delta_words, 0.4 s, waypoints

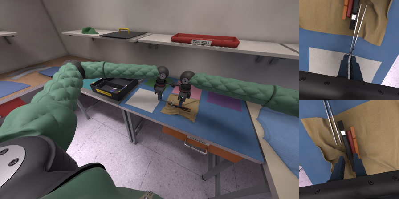R 222 498 523, 0 100 0, 43 0 90, 23. L 77 493 580, 1 100 0, -44 0 -90, 6. Base. Camera 1309, 0 66 75, 100 0 0

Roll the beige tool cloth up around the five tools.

R left 2 down 2 away 1 tipaway 0 L right 0 close 1 B500500500
